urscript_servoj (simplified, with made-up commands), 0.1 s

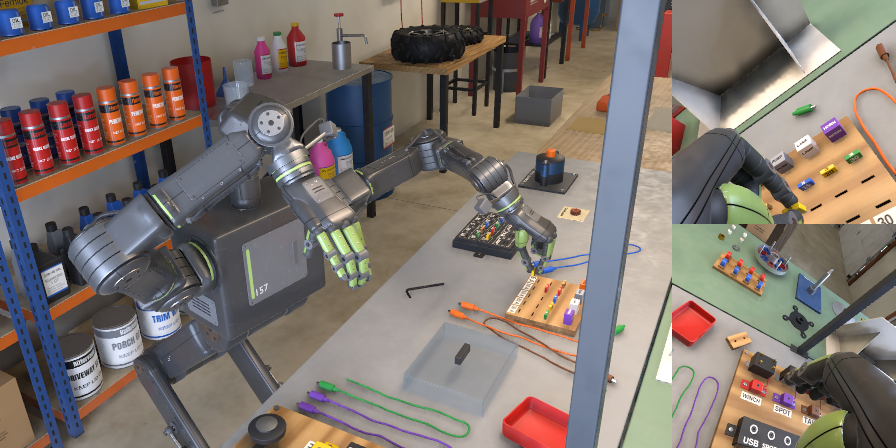R joints 136 38 -84 96 -81 101 -120, 422 -143 1184, 0 0 -100, 100 0 0, 96, tips 15 -12 123, 21 106 124, 4 106 125, -13 107 122, -28 104 102. L joints -37 101 49 114 72 -71 53, 467 403 948, 5 1 -100, -96 -28 -5, 0, tips 15 -38 124, 17 -54 125, 6 -45 63, -10 -41 57, -22 -41 51. Torso joints 288. Base. Camera 1055 -758 1676, -64 63 -44, 72 69 -5
right: servoj([2.3762, 0.6553, -1.4669, 1.6793, -1.4204, 1.7568, -2.0962])
right: rq_move(0)
right: set_thumb([0.015, -0.012, 0.123])
right: set_index([0.021, 0.106, 0.124])
right: set_middle([0.004, 0.106, 0.125])
right: set_ring([-0.013, 0.107, 0.122])
right: set_little([-0.028, 0.104, 0.102])
left: servoj([-0.6455, 1.7715, 0.8559, 1.9937, 1.2622, -1.2307, 0.9214])
left: rq_move(255)
left: set_thumb([0.015, -0.038, 0.124])
left: set_index([0.017, -0.054, 0.125])
left: set_middle([0.006, -0.045, 0.063])
left: set_ring([-0.010, -0.041, 0.057])
left: set_little([-0.022, -0.041, 0.051])
set_torso([0.288])
set_base([0.000, 0.000, 0.0000])

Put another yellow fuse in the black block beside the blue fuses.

left: servoj([-0.5271, 1.5844, 0.8819, 2.0319, 1.2710, -1.3692, 0.7519])
left: set_thumb([0.016, -0.048, 0.121])
left: set_index([0.018, -0.044, 0.122])
left: set_ring([-0.010, -0.043, 0.056])
left: set_little([-0.022, -0.042, 0.051])
set_base([0.000, 0.000, -0.0003])
